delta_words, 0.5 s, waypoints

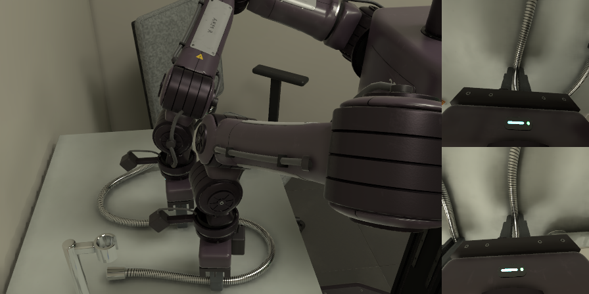R -79 612 627, 0 100 0, -13 0 99, 12. L -9 612 481, 0 100 0, 3 0 100, 12. Camera 624, 0 57 82, 100 0 0

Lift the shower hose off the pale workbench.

R up 36 away 2 tipaway 0 close 12 L up 37 away 2 ccw 1 close 12
